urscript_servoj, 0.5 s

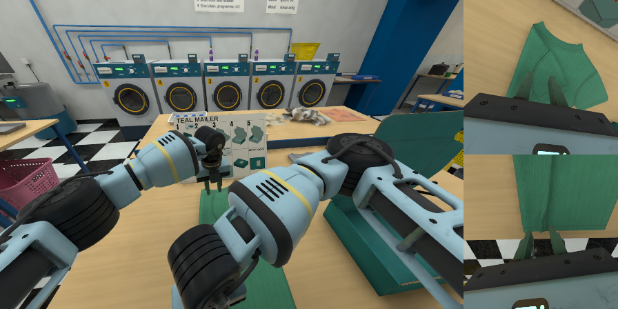R joints 117 9 -97 126 -93 83 107, 277 14 92, 0 1 -100, 19 -98 -1, 33. L joints 107 1 -80 57 -103 94 -114, 594 -1 90, 0 1 -100, 20 -98 -1, 31. Torso joints 417. Base. Head -8 35. Camera 196 -12 522, 81 -12 -57, -14 -99 0
servoj([2.0459, 0.1507, -1.6928, 2.2067, -1.6181, 1.4494, 1.8610]) # right
rq_move(179) # right
servoj([1.8693, 0.0197, -1.3979, 0.9892, -1.7954, 1.6366, -1.9927]) # left
rq_move(182) # left
set_torso([0.417])
set_base([0.000, 0.000, 0.0000])
set_head([-0.1408, 0.6103])

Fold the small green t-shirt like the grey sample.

servoj([2.0459, 0.1531, -1.6928, 2.2097, -1.6190, 1.4491, 1.8621]) # right
servoj([1.8695, 0.0178, -1.3981, 0.9883, -1.7956, 1.6370, -1.9920]) # left
set_base([-0.007, -0.048, -0.0870])
set_head([-0.1400, 0.6127])
